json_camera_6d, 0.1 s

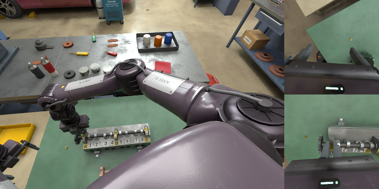R -302 187 665, 0 59 81, 98 -18 13, 9. L -497 283 546, 0 58 81, 41 -74 53, 110. Base. Head -36 54. Camera 792, 0 -59 -81
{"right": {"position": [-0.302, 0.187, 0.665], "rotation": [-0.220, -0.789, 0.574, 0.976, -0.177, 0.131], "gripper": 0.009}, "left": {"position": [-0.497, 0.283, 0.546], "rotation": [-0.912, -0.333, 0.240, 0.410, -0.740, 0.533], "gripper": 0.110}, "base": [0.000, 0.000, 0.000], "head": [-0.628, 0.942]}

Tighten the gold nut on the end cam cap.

{"right": {"position": [-0.302, 0.186, 0.667], "rotation": [0.247, -0.783, 0.571, 0.969, 0.200, -0.144], "gripper": 0.000}, "left": {"position": [-0.497, 0.283, 0.546], "rotation": [-0.912, -0.333, 0.241, 0.411, -0.739, 0.534], "gripper": 0.110}, "base": [0.000, 0.000, -0.001], "head": [-0.628, 0.942]}
